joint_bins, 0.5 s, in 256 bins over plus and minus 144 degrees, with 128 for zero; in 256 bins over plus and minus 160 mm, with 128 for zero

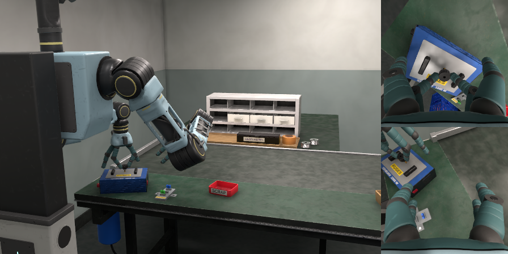R joints 19 25 -12 88 64 -75 34, 545 -163 132, 30 64 -71, 91 -42 0, 112, tips 19 -66 131, 19 66 131, -19 67 131, -19 -66 131. L joints 28 -11 -24 75 2 -105 166, 491 38 90, 0 0 -100, 77 -64 0, 112, tips 19 75 127, 19 -75 127, -19 -18 130, -19 18 130. Torso joints 742. Base. Camera -918 -730 591, 92 31 -22, 31 -95 -2

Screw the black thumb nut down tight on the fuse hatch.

128 128 128 128 128 128 128 255 128 128 128 128 128 128 128 128 128 128 128 128 128 128 128 127 128 129 128 255 128 128 128 128 128 128 128 128 128 128 128 128 128 128 128 128
